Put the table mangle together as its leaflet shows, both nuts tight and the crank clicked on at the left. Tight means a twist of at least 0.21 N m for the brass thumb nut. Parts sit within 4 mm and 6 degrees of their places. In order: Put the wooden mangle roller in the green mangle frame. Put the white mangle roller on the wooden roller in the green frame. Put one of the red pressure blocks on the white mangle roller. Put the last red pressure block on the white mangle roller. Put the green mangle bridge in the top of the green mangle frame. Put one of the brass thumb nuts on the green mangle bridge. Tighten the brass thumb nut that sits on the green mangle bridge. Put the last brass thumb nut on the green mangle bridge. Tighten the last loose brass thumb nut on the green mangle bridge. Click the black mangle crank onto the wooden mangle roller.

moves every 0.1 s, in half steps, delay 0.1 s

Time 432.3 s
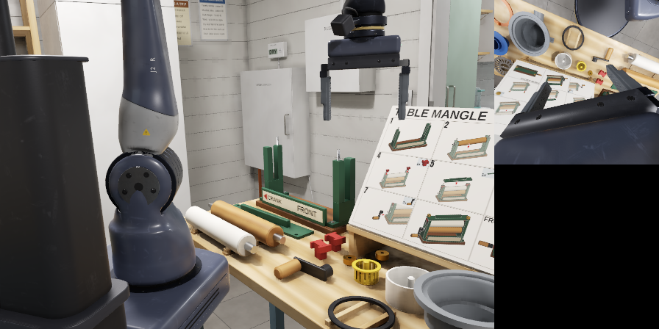C513 R548521423501600500406501534110e464450419

hold
B501502496
B503509487
B506518474
B510527461
B513534449
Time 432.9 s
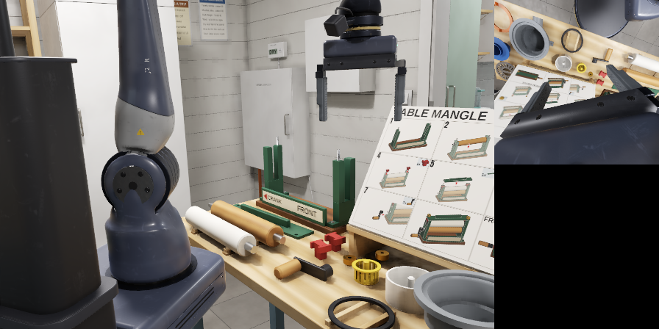C513 R544521420501600500409501540110e460450422

B516539440
B518544433
B520547427
B521548426
B521549425
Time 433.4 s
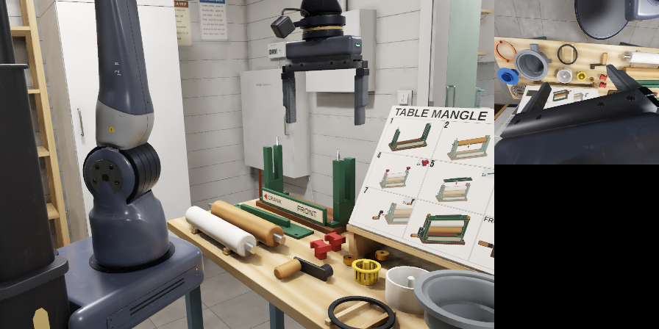C513 R524521414501600500424501565110e446450438

R500500502 B520548427
B518544432
B516540439
B513534449
B510526461
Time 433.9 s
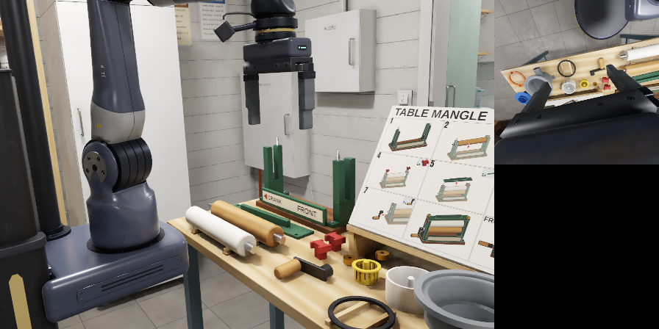C513 R509521414501600499439501579110e437450455

B507518473
B503509485
hold
hold
hold
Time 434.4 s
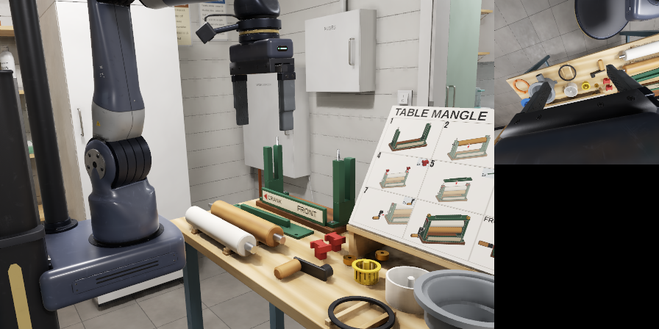C513 R506521413501600500443501583110e436450459

hold
R499480506500498500500
R497464517500492500462
R491468549500478500500
R486484578500464500500
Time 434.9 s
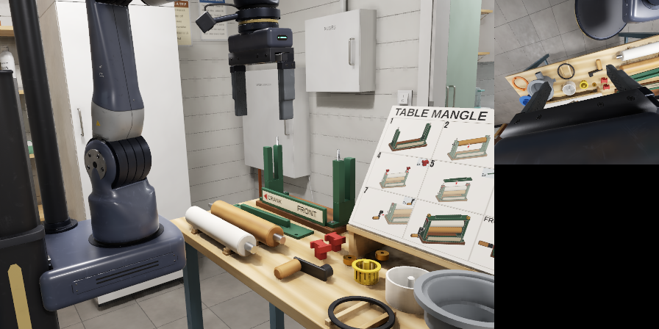C513 R505515418501600499437501578100e432450462

R483508595500456500500
R484528599500452500500
R484540601500454502500
R486546598502456500500
R485550596502460500500
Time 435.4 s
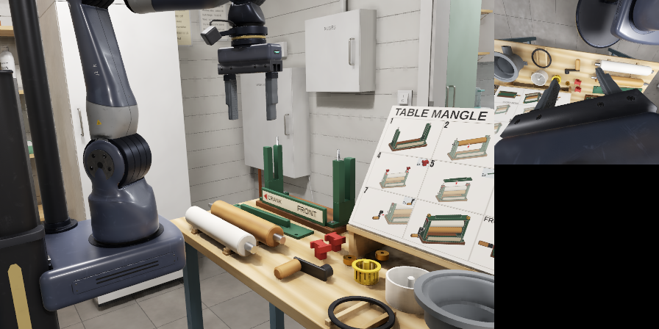C513 R500523444501600499411501545072e420450467

R485552596502462500500
R489552594502466500500
R491554593500470500500
R493556593500476500500
R493558593502478500500
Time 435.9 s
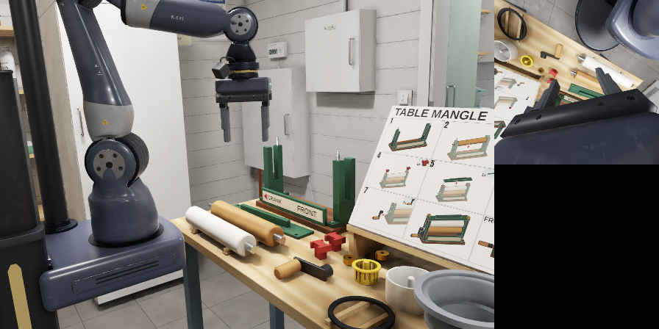C513 R497537471501600499401501516072e418450464

R492558589502480500500
R494560589502480502500
R494564591502478502500
R494566589502474500500
R493568585502470500500
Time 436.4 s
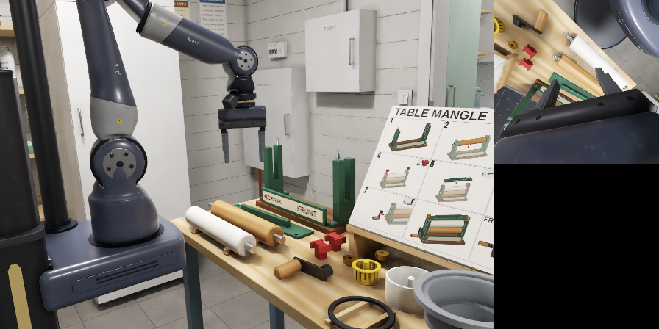C513 R495554495500600499400500494072e430450466

R493572583502464500500
R492576577502454500500
R491580573502448500500
R493582560502452500500
R494580546502462500500
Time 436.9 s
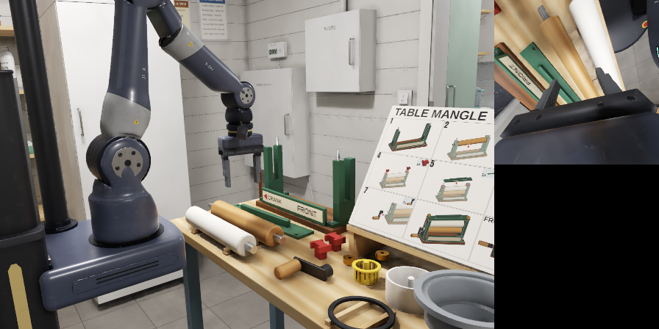C513 R492575515501600499411500454072e448453481

R497568527502476500500
R500548510502488500500
R500524502
hold
hold
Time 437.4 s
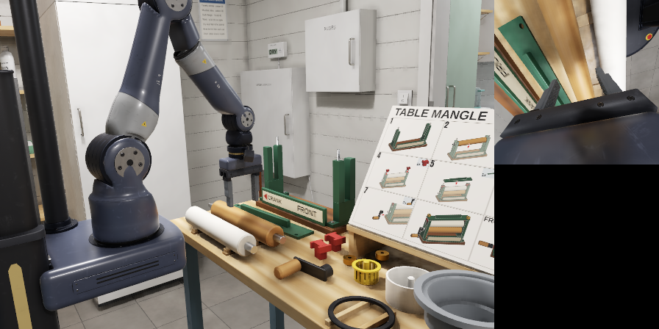C513 R492586519501600500417501444072e455458489

hold
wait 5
R500514500
R500528500
R500540500500500502500
R500546500
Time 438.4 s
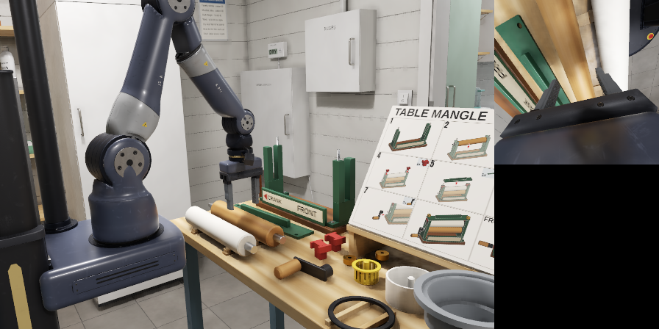C513 R492590520501600500417501444072e459460492

R500548500
R500544498
R500538498
R500530498
R500516498
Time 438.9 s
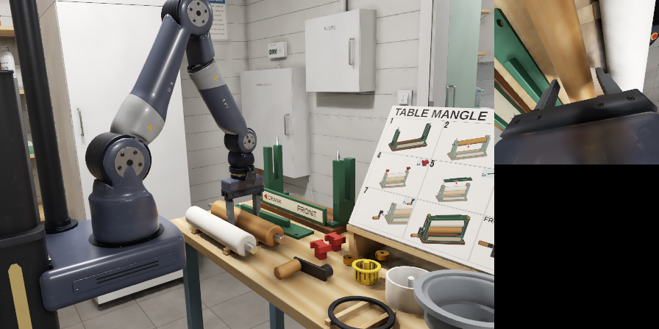C513 R492603520500600500417500444072e468466498

R500504500
hold
R500500498500500500460
R500500498500500500460
R500500498500500500460
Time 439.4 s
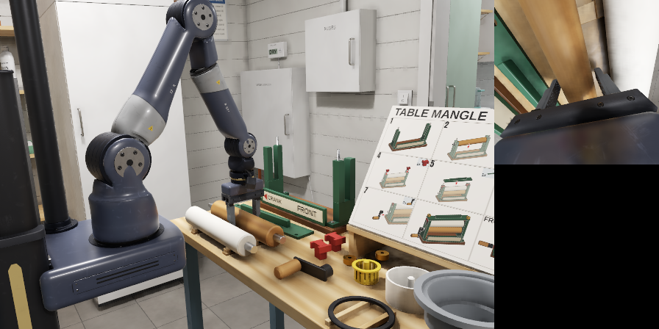C513 R492604520500600500417500444056e468467499

R500498498500500500460
R500498500500500500490
R500498500500500500490
R500498500500500500490
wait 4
R500478498
